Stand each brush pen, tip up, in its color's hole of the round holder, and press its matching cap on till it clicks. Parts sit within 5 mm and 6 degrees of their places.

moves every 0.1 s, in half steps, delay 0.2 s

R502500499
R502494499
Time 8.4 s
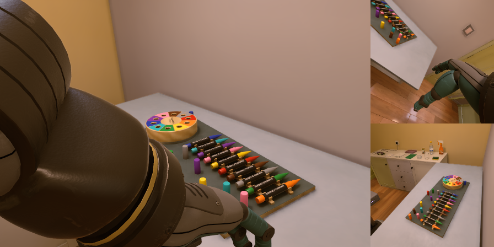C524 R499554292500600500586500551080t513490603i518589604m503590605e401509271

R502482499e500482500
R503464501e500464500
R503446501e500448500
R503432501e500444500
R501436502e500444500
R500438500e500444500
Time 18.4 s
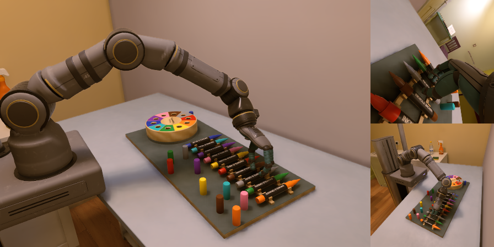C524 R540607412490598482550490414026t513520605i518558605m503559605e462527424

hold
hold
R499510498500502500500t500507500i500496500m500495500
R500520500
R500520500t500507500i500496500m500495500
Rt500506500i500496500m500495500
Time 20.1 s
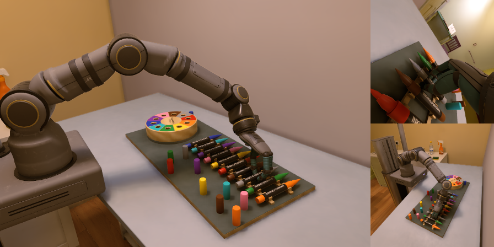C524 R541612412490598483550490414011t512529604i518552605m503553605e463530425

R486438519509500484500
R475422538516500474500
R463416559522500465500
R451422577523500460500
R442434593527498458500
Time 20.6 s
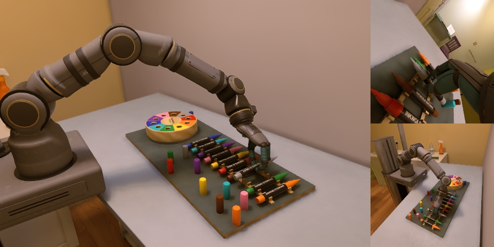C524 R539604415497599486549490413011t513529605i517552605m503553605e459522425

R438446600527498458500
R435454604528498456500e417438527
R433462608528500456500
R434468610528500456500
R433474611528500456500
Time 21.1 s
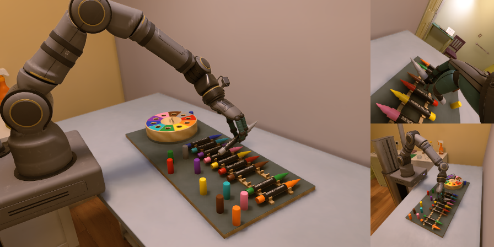C524 R529591433526597504547491412011t513529605i517552605m503553605e443504428

R436478612527500455500
R434480613527498455500
R434482613527498455500
R437484613528498456500
R437488613528500456500
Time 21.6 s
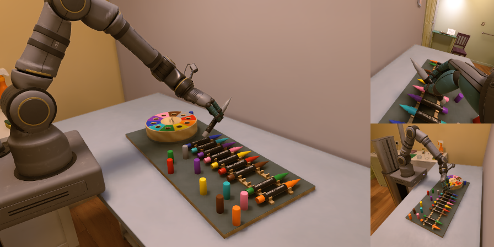C524 R517585456554582521545493411011t513529605i517552605m503553605e431498433

R437490613528500456500
R435492614527498455500
R435494614527498455500
R436498616527498455500
R438502612528498456500
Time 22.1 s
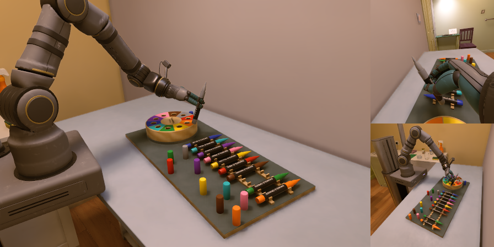C524 R505581479575557535544496410011t513529605i517552605m503553605e426501443

R441508605527498458500
R452512586522498465500
R465514562516498474500
R480510538510500483500
hold
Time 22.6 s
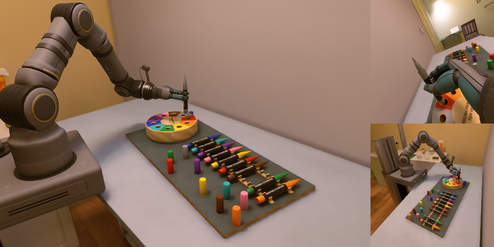C524 R493581501587525543544499410011t513529605i517552605m503553605e423512458

hold
hold
R501500497
hold
R502500499498498501500
R503502498492498506500
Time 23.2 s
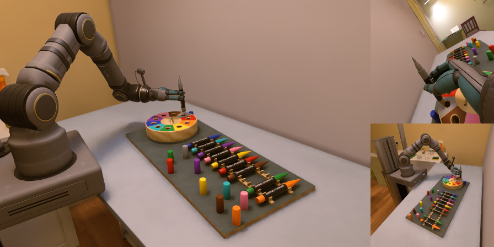C524 R490582506588517544544500410011t513529605i517552605m503553605e422517462

R502504496487498509500t500511496
R502508496487498509500
R501510497
R502512499
R502514499
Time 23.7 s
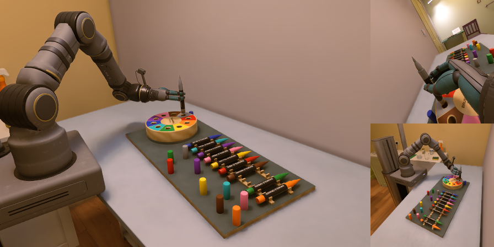C524 R490583506587522544545497411011t513529604i517552605m503553605e422516461

R502514499
R502514499
R501514497
R501516497
R501516497
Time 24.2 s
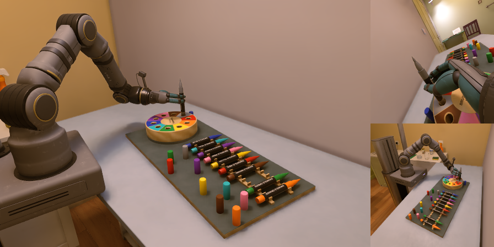C524 R490586506587524544546496411011t512529604i517552605m503553605e423517462

R502514499
R502514499
R502514499t499510497
R502514499
R502514499
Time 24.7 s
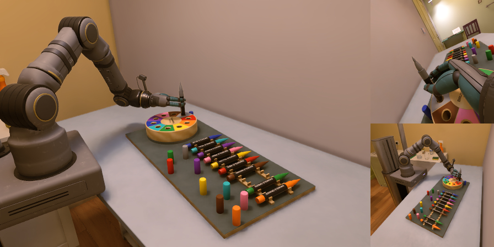C524 R490589506587524544546496411011t512529604i517552605m503553605e423519463

R502514499
R501516497
R501516497
R501514497
hold
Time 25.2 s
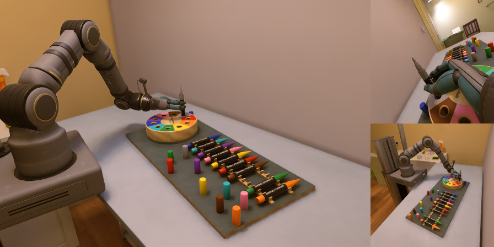C524 R490593506587524544546496411011t512529604i517552605m503553605e424522465

R502504499
hold
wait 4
R502498496
hold
hold
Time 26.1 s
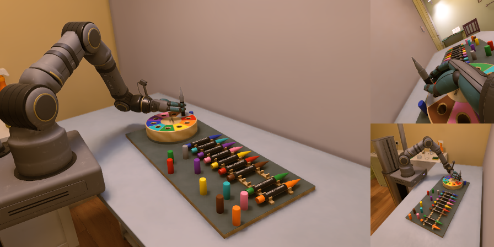C524 R490594506587524544546496411011t512529604i517552605m503553605e424523465

hold
hold
R503502498t500505499i500497499m500498499
R502504499t500501500i500499500m500500501
Rt500499500i500501500m500501500
R502504499t500499500i500502500m500502500
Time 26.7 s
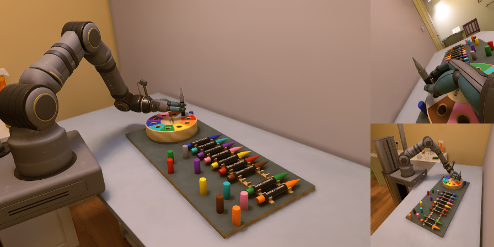C524 R490594506587524544546496411011t512528604i517552605m503552605e424523465

Rt500498500i500503500m500503500
R501500497t500497500i500503500m500503500
R493496493499500503500t500494500i500505500m500504500
R484492487499500506500i500503500
R467484469495500513500
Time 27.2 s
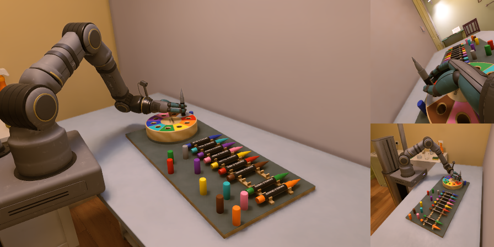C524 R490595506587524544546496411017t512525605i517555605m503555606e424524465

R455476448491498523500t501498500
R462468419488496532500
R481466397485496539500
R509470382482496544500
R533476378481496547500
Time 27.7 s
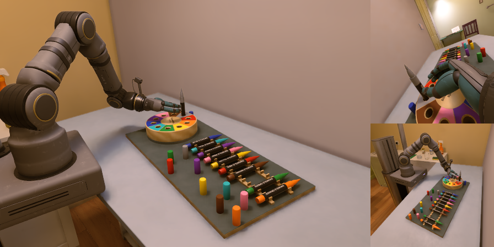C524 R485593501584532543547497412025t512520605i517558605m503558606e422514460

R550480379481496547500
R563484382481496547500
R572488386481496547500
R579490388482496548500
R584494392482494548500
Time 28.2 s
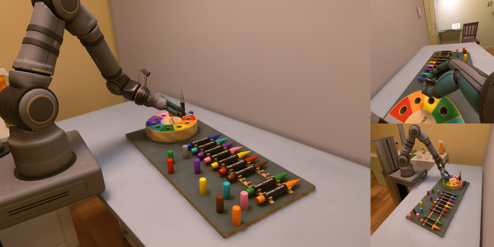C524 R489588475567563540550501414025t513520605i517558605m503558606e422497439

R588496394482494548500
R592500397481494547500
R593504398483494546500
R594510400483492546500
R593516403481492547500
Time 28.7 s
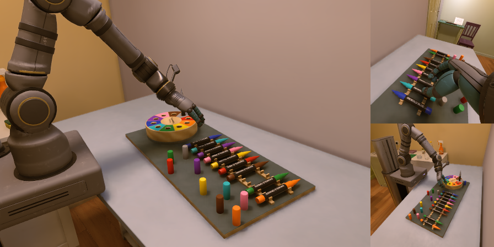C524 R505588454540586531551507414025t513520605i517558605m503558606e425493427

R595522404481492547500
R594532407481494547500
R590546412481494547500
R585558418481494547500
R572570432483494543500
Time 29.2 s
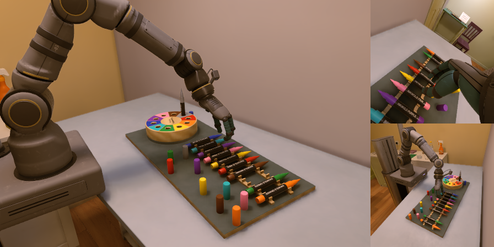C524 R523592434510597521551513415025t513520605i517558605m503558606e441501423

R556576447485494539500
R535566466489496530500
R518550480492496520500
R509528492
hold
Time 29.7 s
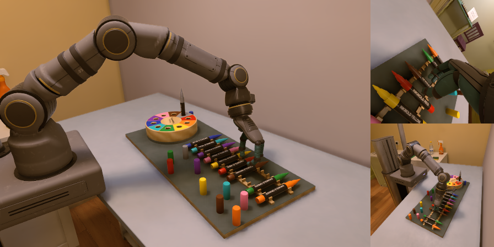C524 R535605420479597509550518415025t513520605i517558605m503558606e460521420

hold
R500500500500500500500
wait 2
R502510499t500506500i500496501m500494500
R502520499i500496501
R502520499t500506500i500495500m500494500
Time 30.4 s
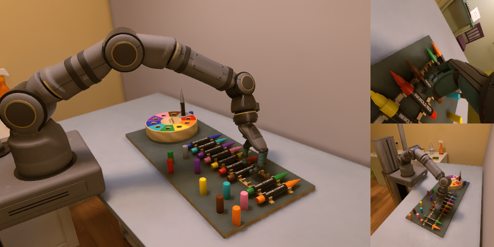C524 R536609419475597507550519415025t513520605i517558605m503558606e463526420

Rt500506500i500492500m500494500
Rt500501500i500493500m500494500
R500502500i500493499m500499499
Rt500505499i500497499m501498499
Rt501511497i500496498m501498499
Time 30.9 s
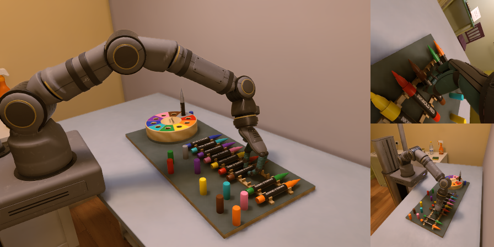C524 R536611419475597507550519415013t513525605i517551606m503551606e463528420

Rt501515496i500494498m500497499
Rt501515495i500493497m500496498
Ri500492497
hold
R500494500t501513496
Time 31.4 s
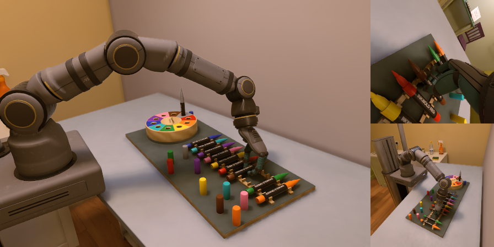C524 R536611419475597507550519415011t513526605i518550606m503550605e463528420

R500484500
R496464508503502493500
R487438516508502483500
R475418534513504472500
R459410554519504463500
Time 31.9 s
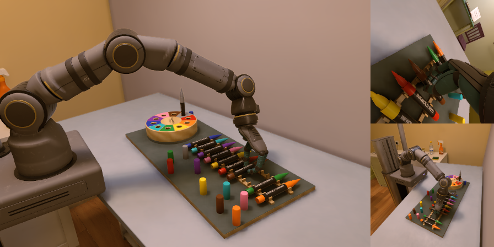C524 R536610419475597507550519415011t513526605i518550606m503550605e463526420

R447414572520504458500
R438422586522504454500
R433434594522504454500
R430444600523504455500
R428454604523504455500
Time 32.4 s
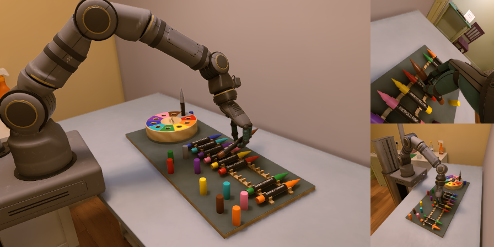C524 R530593431501598519552516416011t513526605i518549606m503550605e448506420

R428462607523506455500
R426468608522506454500
R426474608523506453500
R427480610523504453500t502513496
R427484610523504453500
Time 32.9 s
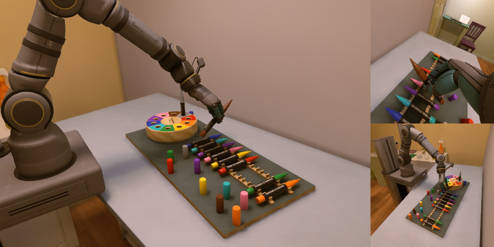C524 R516584452532589532553511416011t513526605i518549606m503550605e430495425

R428488612523504453500
R427490613523506453500
R427494613525506452500
R428498614525504452500e492534581
R429504613525504452500
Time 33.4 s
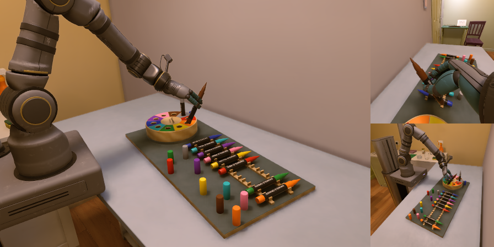C524 R502580474559568542554506416011t513526605i518549606m503550605e423494432

R429508613523504453500
R432514609522504454500
R434520603521504457500
R446526585519504463500
R460524559515502473500
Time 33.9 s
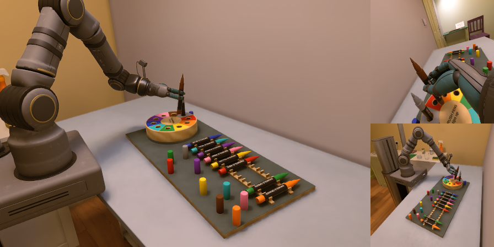C524 R489579497579538549552502415011t513526605i518549606m503550605e422504449

R476518533509502482500
R490510514
hold
R501500502500498500500
hold
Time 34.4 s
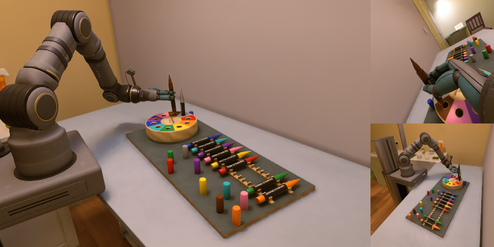C524 R481583509585518550550500414011t513526605i518549606m503550605e420515462

R502500499
hold
R502502496495500503500
R501504497491500508500
R501506497
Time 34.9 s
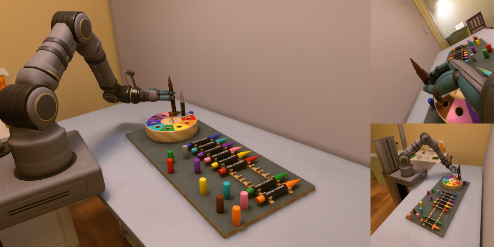C524 R481583510585518550551500414011t513526605i518549606m503550605e420516462

R502510499
R503512498
R503514498498500501500
R502514499
R502516499
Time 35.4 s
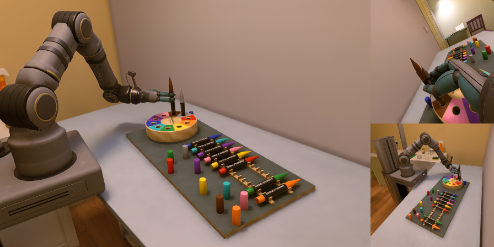C524 R481585510584523550551498414011t513526605i518549606m503550605e420516462

R502516499
R501514497
R501514497
R501514497
R502516499
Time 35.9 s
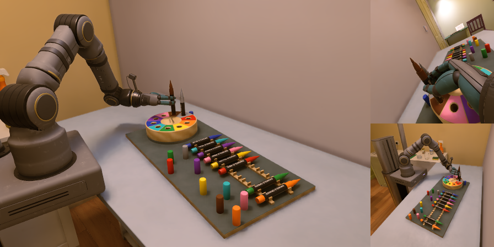C524 R481588510584523549551498414011t513526605i518549606m503550605e421518463

R502514499
R502514499
R502514499
R502514499
R502514499
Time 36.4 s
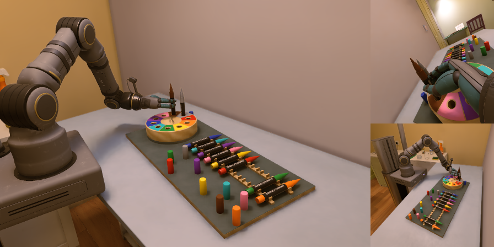C524 R481592510584523549551498414011t513526605i518549606m503550605e421520464

hold
hold
hold
hold
R501502497t502510497i499494498m500497499
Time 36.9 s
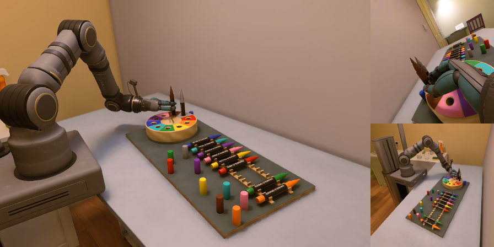C524 R481594510584523549551498414011t513526605i518549606m503550605e421522465

R501506497t501503499i500498499m500499499
Rt500499500i500501500m500501500
R502504499t500499500i500501500m500501500
Rt500498500i500502500m500502500
R499500498t500498500i500502500m500503500
R494496495t500495500i500507500m500506500
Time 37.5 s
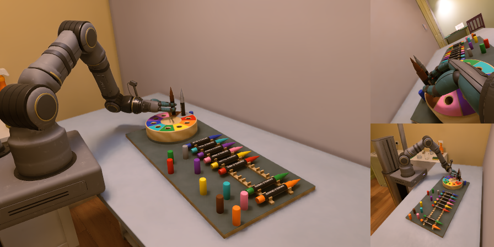C524 R481595509584523549551498414014t513524605i518551606m503552605e421522466

R484492487499500503500i500507500m500506500
R475484466495500511500
R473478446492498520500t500499500i499502500
R492474421487498531500
R519476403483498538500
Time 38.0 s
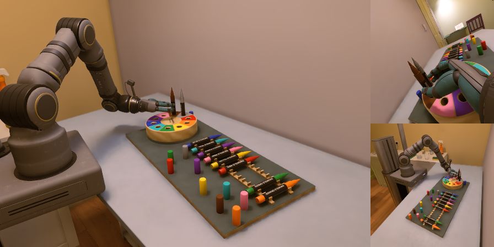C524 R479594508583525549551498414025t513520605i518558606m503558605e421520465

R543478393480496545500
R559482392478496546500
R569486392479496548500
R576488395478496546500
R578490398480496545500
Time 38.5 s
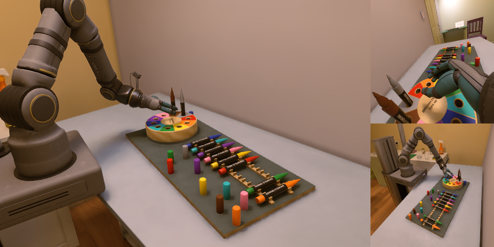C524 R482590490572550547553502416026t513520605i517558606m503558605e422503448

R581492399480496545500
R582494401481496547500
R585496401479496548500
R586500403479496548500
R586502403478494546500
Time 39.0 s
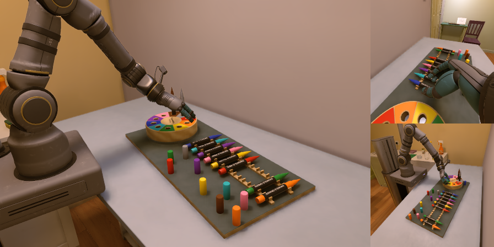C524 R498590467548579538554508416026t513520605i517558606m503559605e424495432

R586508403480494545500
R586512405480494545500
R586518405480494545500
R585526408479494548500
R582538411479494548500
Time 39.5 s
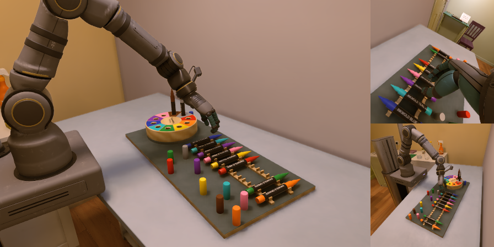C524 R514591448519594526553513416026t513520605i517558606m503559605e433497426

R577550418479496548500
R567564431482496544500
R553572447483496538500
R534564465487496531500
R518548480490498521500
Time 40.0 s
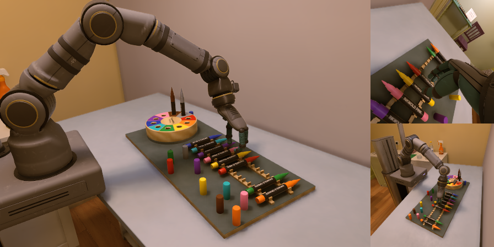C524 R528599432490598514551517416026t513520605i517558606m503559605e452511422

R508528490
R502514496
hold
hold
hold
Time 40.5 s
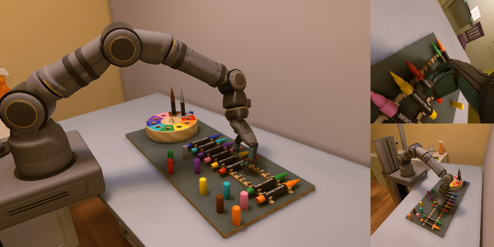C524 R532609427475596508549520415026t513520605i517558606m503559605e461523422

hold
hold
R501498502
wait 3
R500510500t500505500i500496500m500497500
R500520500t500507500i500494500m500495500
R500520500i500494500
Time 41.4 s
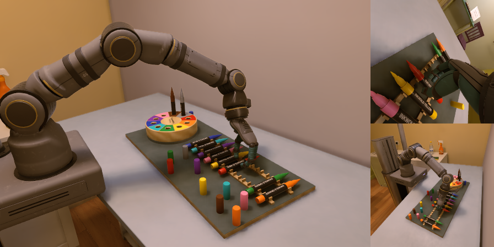C524 R532608427475597508549519415026t513520605i517558606m503558605e461524422

Rt500506500i500494500m500495500
R500506500t500505500i500494500m500495500
Rt500500499i500498500m500495500
Rt500503499i500497499m500499500
Rt500508498i500495498
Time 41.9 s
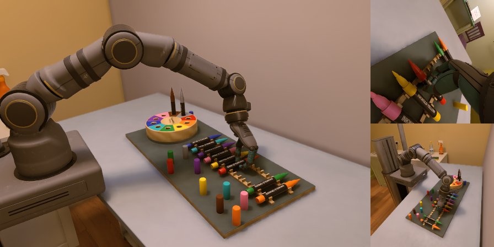C524 R532611427475597508549519415013t513526605i518551606m503552606e462525422

Rt501512497i500493498m500499499
Rt501514496i500491497m500497498
hold
hold
R500490500
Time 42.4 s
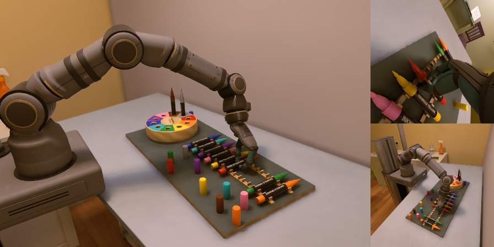C524 R532611427475597508549519415011t513527605i518551606m503551605e462525422

R498478501501500497500
R495454506507500488500
R488436515513500479500
R479424529517500469500e439408496
R470424542523498463500e424404498
